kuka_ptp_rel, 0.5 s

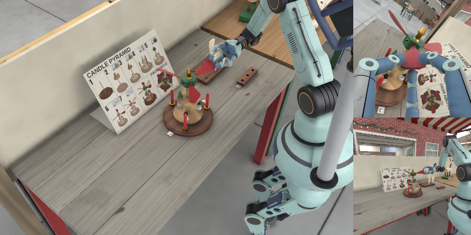R joints 50 39 109 70 101 -69, 397 -148 249, 45 89 -8, 89 -45 5, 26, tips 0 -21 146, 18 10 146, -19 11 147. Torso joints 285. Base. Camera 165 963 1149, 23 -63 -74, -94 -33 -1

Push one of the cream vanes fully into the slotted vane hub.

PTP_REL {A1 2.70, A2 -3.83, A3 -1.02, A4 -7.59, A5 -1.44, A6 -2.35}
GRIP(26.6)
